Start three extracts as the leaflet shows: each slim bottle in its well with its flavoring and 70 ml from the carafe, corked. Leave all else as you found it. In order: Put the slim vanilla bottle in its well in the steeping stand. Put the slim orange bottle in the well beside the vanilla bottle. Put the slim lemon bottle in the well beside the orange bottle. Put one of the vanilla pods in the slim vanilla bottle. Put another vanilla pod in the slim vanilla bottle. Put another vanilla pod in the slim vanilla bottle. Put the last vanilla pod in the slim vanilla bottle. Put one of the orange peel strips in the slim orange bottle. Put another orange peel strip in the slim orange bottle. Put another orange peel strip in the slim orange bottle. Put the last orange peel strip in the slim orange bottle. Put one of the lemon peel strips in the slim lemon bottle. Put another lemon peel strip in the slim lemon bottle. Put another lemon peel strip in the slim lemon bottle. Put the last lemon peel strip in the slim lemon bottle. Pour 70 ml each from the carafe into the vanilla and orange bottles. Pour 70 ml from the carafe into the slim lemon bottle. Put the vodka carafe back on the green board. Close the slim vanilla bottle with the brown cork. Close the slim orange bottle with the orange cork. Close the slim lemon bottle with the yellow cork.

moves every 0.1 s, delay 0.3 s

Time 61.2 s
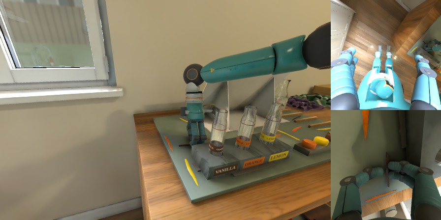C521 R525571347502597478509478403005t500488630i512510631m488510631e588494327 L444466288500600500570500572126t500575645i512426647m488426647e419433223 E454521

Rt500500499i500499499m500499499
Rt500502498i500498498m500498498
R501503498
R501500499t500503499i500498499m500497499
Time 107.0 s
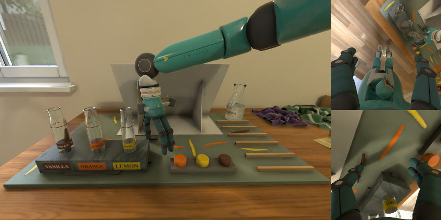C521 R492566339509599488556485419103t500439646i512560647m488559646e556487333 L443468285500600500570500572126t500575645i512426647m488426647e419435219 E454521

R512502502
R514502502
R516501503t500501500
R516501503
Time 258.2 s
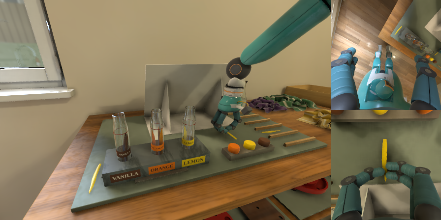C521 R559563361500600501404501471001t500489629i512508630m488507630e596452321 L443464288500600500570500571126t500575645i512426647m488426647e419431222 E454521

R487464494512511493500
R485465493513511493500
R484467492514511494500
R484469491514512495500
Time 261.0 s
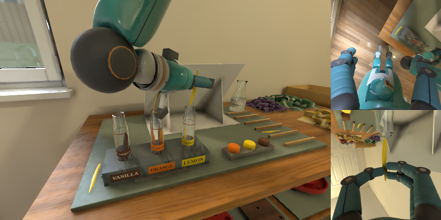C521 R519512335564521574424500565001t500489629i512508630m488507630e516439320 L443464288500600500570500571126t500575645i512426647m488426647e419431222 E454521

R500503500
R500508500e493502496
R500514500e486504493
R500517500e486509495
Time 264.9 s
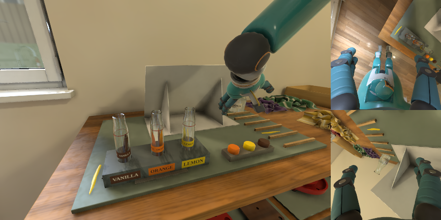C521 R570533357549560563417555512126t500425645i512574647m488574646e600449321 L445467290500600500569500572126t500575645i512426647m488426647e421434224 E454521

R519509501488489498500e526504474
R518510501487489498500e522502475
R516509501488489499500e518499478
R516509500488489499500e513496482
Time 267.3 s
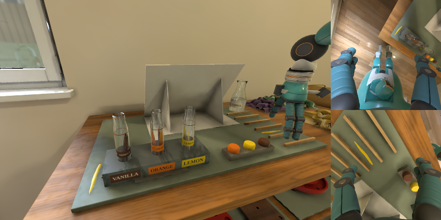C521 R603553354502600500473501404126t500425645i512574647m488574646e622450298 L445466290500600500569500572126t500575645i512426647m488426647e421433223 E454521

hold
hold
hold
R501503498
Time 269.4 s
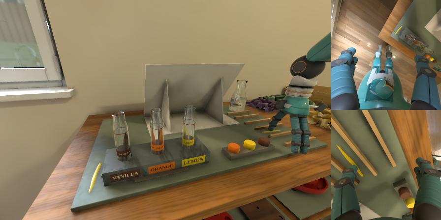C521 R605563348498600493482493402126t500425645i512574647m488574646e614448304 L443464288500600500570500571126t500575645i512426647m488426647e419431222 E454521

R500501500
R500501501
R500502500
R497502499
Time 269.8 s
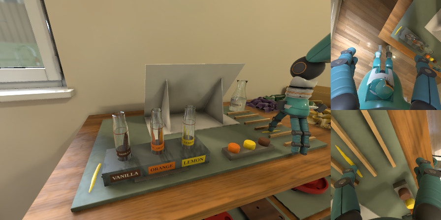C521 R605563348498600493482493402126t500425645i512574647m488574646e614448304 L443464288500600500570500571126t500575645i512426647m488426647e419431222 E454521

R493501499
R488501498t500500501
R485501497
R483501497t500501501
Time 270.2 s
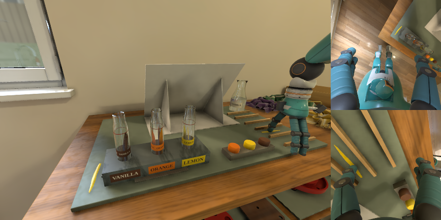C521 R604564348498600494482493402126t500425645i512574647m488574646e613448305 L443464288500600500570500571126t500575645i512426647m488426647e419431222 E454521

R483501497
R484501497t500502501
R482501497t500503501
R483501497
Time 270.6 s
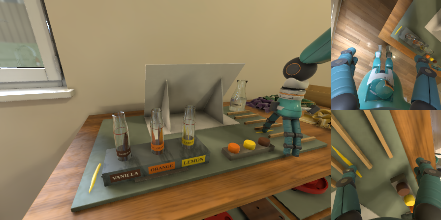C521 R597564347499600494481494402126t500423645i512574647m488574646e613448306 L443464288500600500570500571126t500575645i512426647m488426647e419431222 E454521

R483501496
R483501496
R482501497t500503501
R482501497
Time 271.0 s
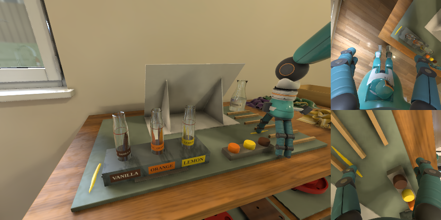C521 R590564346499600494481494402126t500424645i512574647m488574646e612448307 L443464288500600500570500571126t500575645i512426647m488426647e419431222 E454521

R483501497
R486501497
R490501498
R494501499
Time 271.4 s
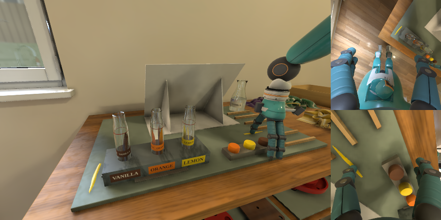C521 R583564345499600494481494402126t500425645i512574647m488574646e610448309 L443464288500600500570500571126t500575645i512426647m488426647e419431222 E454521

hold
hold
hold
hold
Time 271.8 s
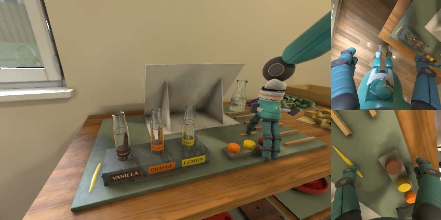C521 R581564344499600494481494402126t500425645i512574647m488574646e610449309 L443464288500600500570500571126t500575645i512426647m488426647e419431222 E454521

R500497500
R500493500498500501500
R500489500
R500486501t500499500
R500487500499499500500
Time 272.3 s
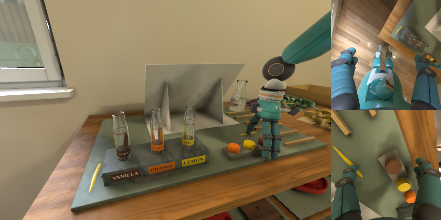C521 R580563344499600494481494402126t500426646i512574647m488574646e610448308 L443464288500600500570500571126t500575645i512426647m488426647e419431222 E454521

R500490500
R500495500
hold
hold
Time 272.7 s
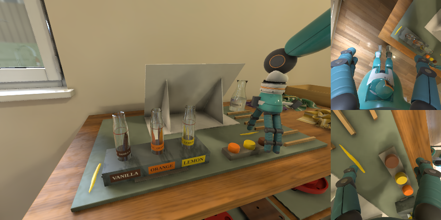C521 R580558344498600492482492402126t500426646i512574647m488574646e612447305 L443464288500600500570500571126t500575645i512426647m488426647e419431222 E454521

R501498501499502500500t500504500i500496500m500495500
R501496502499505500500t500511500i500488500m500488500
R502494503498509500500t500511499i500489500m500488500
R503493503497512500500t500509499i500490499m500489500
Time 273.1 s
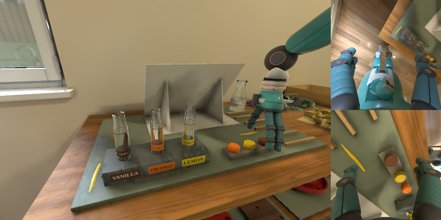C521 R580557344498600492482492402126t500426646i512574647m488574646e613447305 L443464288500600500570500571126t500575645i512426647m488426647e419431222 E454521

R504493504497515500500t500507500i500490500m500489500
R505494504497518500500t500506500i500489500m500489500
R505496505497519500500t500506500i500488500m500489500
R505497505497518500500t500506500i500489499m500489497
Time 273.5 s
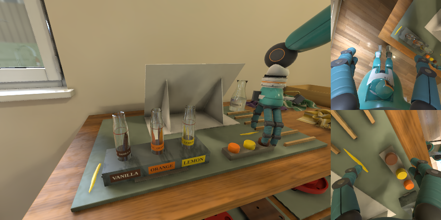C521 R581554345497599489468488406103t500439646i512560647m488559647e613447304 L443464288500600500570500571126t500575645i512426647m488426647e419431222 E454521

R504497505497518499500t500507500i500489494m500488493
R504497505497518499500t500508500i500488489m500487487
R504498505497518499500t500509498i500488486m500488487
R504499505498518499500t500509494i500489489m500490491
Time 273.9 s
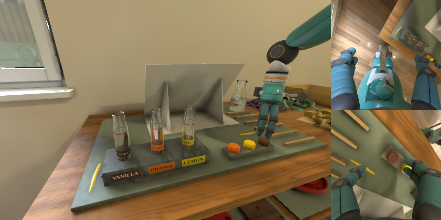C521 R583552347493599486443485419082t500446646i512545646m488544645e613447305 L443464288500600500570500571126t500575645i512426647m488426647e419431222 E454521

R504499506498519499500t500509491i500490494m500490496
R503499505498519500500t500510488i500490498m500490499
R503499505498518499500t500511489i500495500m500495500
R503500505499518499500t500509493i500495500m500495500
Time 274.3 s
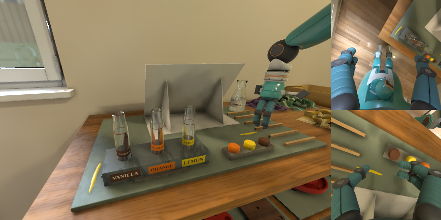C521 R585551349491598485423484439055t500457642i512530631m488529631e612447305 L443464288500600500570500571126t500575645i512426647m488426647e419431222 E454521

R503500506499518499500t500507497i500495500m500496500
R503500506499518499500t500506499
R502500506499519499500t500505500
R503501506499519499500t500503500i500500499
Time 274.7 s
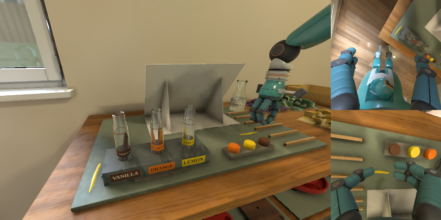C521 R586551352488598486409484463034t500470630i512522631m488521631e612447306 L443464288500600500570500571126t500575645i512426647m488426647e419431222 E454521

R502501505499518499500t500504499i500499499m500498499
R502501505499518498500t500503500i500500501m500500499
R502501505499518498500i500499500m500499499
R502502505500518498500t500503499i500497499m500498499
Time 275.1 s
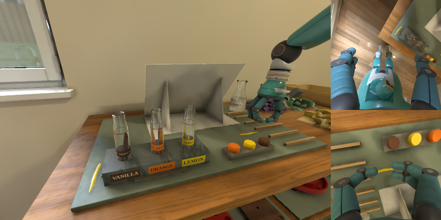C521 R587551354486598488402485491026t500476630i512519630m488518631e612447306 L443464288500600500570500571126t500575645i512426647m488426647e419431222 E454521

R502502505500519498500t500501500i500499500m500500501
R501501505500518499500t500502501i500501501m500501501
R501501505500518499500t500501501
R501502505500518498500t500501500
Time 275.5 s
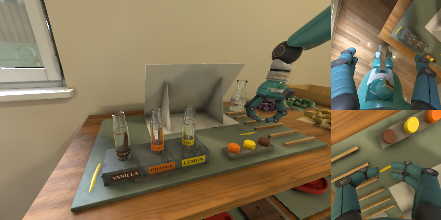C521 R588552357486599491402488518020t500479629i512517630m488517630e611447307 L443464288500600500570500571126t500575645i512426647m488426647e419431222 E454521

R501502505499518498500m500501500
R501502505499518498500
R501502505500519498500
R501502504500519497500
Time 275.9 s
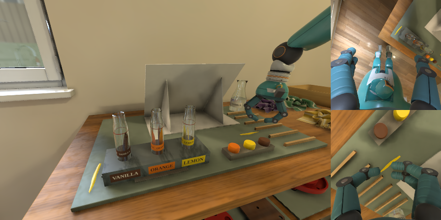C521 R589553359487599494411491544021t500480630i512518631m488518631e611447307 L443464288500600500570500571126t500575645i512426647m488426647e419431222 E454521

R501503504500518497500
R501503504500518497500
R500503504500518497500
R500503504500518497500
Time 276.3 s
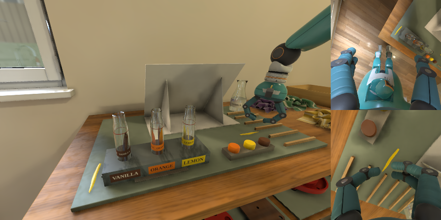C521 R589554361490599497427494568021t500481629i512518631m488519631e610447308 L443464288500600500570500571126t500575645i512426647m488426647e419431222 E454521

R500503504500518497500
R501503504500518497500
R501504503500517497500
R500504503500514497500
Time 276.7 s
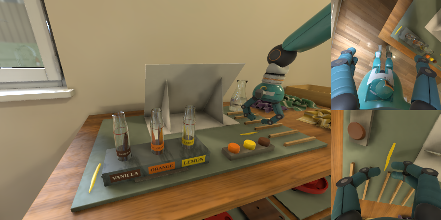C521 R590555363494600499447498585021t500481629i512518631m488519631e609448310 L443464288500600500570500571126t500575645i512426647m488426647e419431222 E454521

R500503502500510498500
R500502501500506498500
hold
R500501500
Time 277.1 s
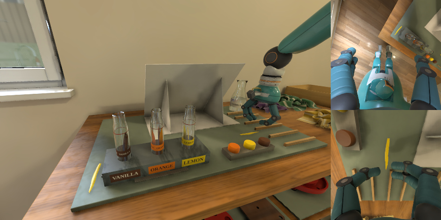C521 R590556364499600500468499595021t500481629i512518631m488519631e608449311 L443464288500600500570500571126t500575645i512426647m488426647e419431222 E454521

hold
hold
R500504500
R500508500500501501500
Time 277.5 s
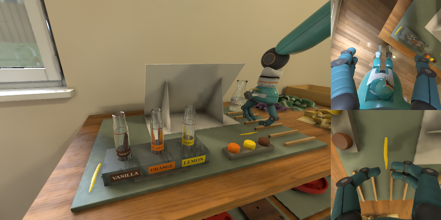C521 R590557364501600500472500596021t500481629i512518631m488519631e607449312 L443464288500600500570500571126t500575645i512426647m488426647e419431222 E454521

R499515500500502501500
R499520501500502500500
R499520501
R499518500500501500500
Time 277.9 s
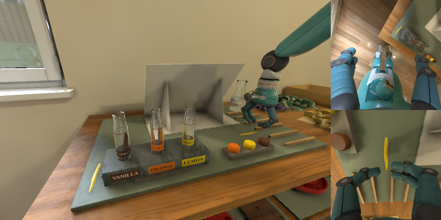C521 R590561364500600500473499596021t500481629i512518631m488519631e606450313 L443464288500600500570500571126t500575645i512426647m488426647e419431222 E454521

R500512500
R500507500
hold
R500501500
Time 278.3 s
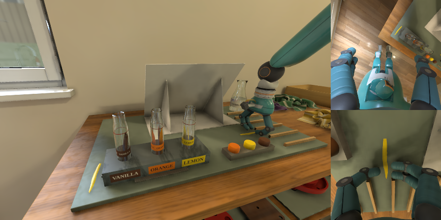C521 R590568365500600500475500597021t500481629i512518631m488519631e603454317 L443464288500600500570500571126t500575645i512426647m488426647e419431222 E454521

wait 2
R500502500
R500503500t500504500i500495500m500496500
R500503500t500505500m500495500
Ri500495500m500495500
Rt500503501i500495500m500495500
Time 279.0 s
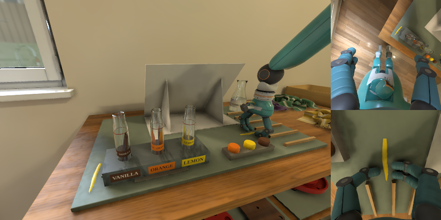C521 R590569365500600500475500597020t500481629i512518631m488518630e603454317 L443464288500600500570500571126t500575645i512426647m488426647e419431222 E454521

Rt500502501i500495500m500496500
Rt500502501m500496501
Rt500503501i500495501m500496501
Rt500503501m500496501
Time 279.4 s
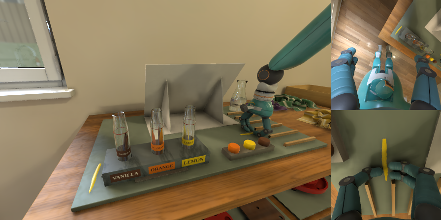C521 R590569365500600501475499597009t500486629i512512630m488512630e603455317 L443464288500600500570500571126t500575645i512426647m488426647e419431222 E454521

Rt500504500i500495500m500495500
Rt500499500i500499500m500499500
Rt500501499i500499499m500499499
Rt500502498i500498498m500498498
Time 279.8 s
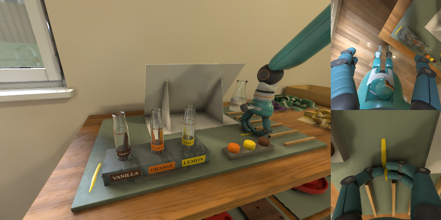C521 R590569365500600501475499597002t500489629i512507631m488508631e603455317 L443464288500600500570500571126t500575645i512426647m488426647e419431222 E454521

Rt500503499
R501500499
R501495499
R500490500
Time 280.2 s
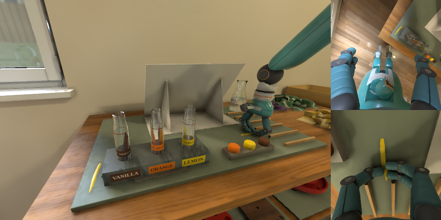C521 R590569365500600501475499597002t500488629i512507630m488508630e603455317 L443464288500600500570500571126t500575645i512426647m488426647e419431222 E454521

R499487500
R499491500
hold
hold
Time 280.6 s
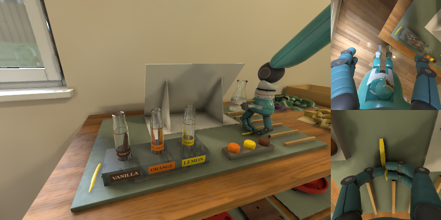C521 R590566365500600500475500597001t500489629i512507630m488508630e604453316 L443464288500600500570500571126t500575645i512426647m488426647e419431222 E454521

hold
R499495499501499499500
R496489497502498498500
R491479495505496495500
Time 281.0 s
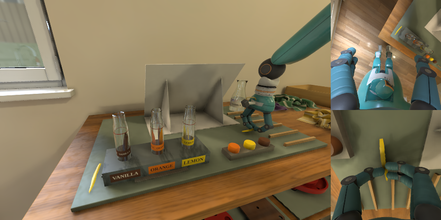C521 R590565365500600500475500597001t500489629i512507630m488508630e604452315 L443464288500600500570500571126t500575645i512426647m488426647e419431222 E454521

R485471492508495492500
R478467489510494491500
R473465487511493489500
R469465486511493487500
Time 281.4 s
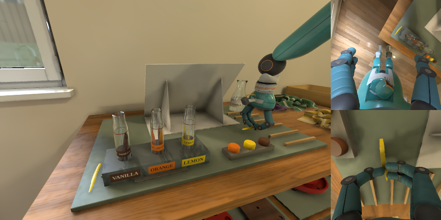C521 R587558363505600506470496595001t500489629i512507630m488508630e608448310 L443464288500600500570500571126t500575645i512426647m488426647e419431222 E454521

R467468485511494487500
R466470486511494487500
R466471486510494487500
R464472485510494486500
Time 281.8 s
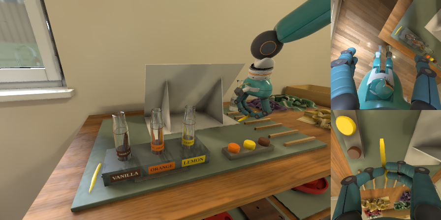C521 R575543358521595523459487590001t500489629i512507630m488508630e610444307 L443464288500600500570500571126t500575645i512426647m488426647e419431222 E454521

R465474486510495485500
R465475487509495485500
R466477487509495485500e456512532
R468479487509495485500e452511529
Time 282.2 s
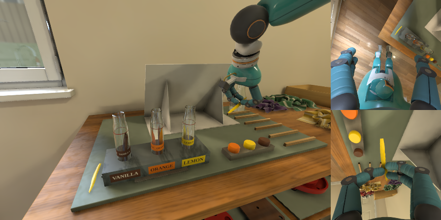C521 R560530353536584541448482583001t500489629i512507630m488508630e602448316 L443464288500600500570500571126t500575645i512426647m488426647e419431222 E454521

R469480489508496486500e450509525
R474484490506497488500e450496517
R479491491505497488500e447482511
R479488492506497489500e446472504
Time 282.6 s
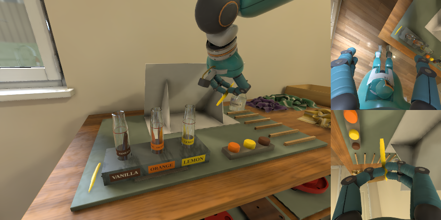C521 R545518348549568555438484576001t500489629i512507630m488508630e583452328 L443463288500600500570500571126t500575645i512426647m488426647e419430222 E454521

R477489490507497488500e437471500
R475491488508496486500e429475495
R474495487508496485500e425483489
R474497486508497485500e427490483
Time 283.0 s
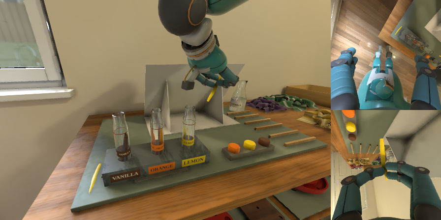C521 R535513344557553563431488572001t500489629i512507630m488508630e558443331 L443463288500600500570500571126t500575645i512426647m488426647e419431222 E454521

R478503485507498486500e434499481
R482505487506498489500e448504482
R488506491504499492500e465506487
R493504495e481505492
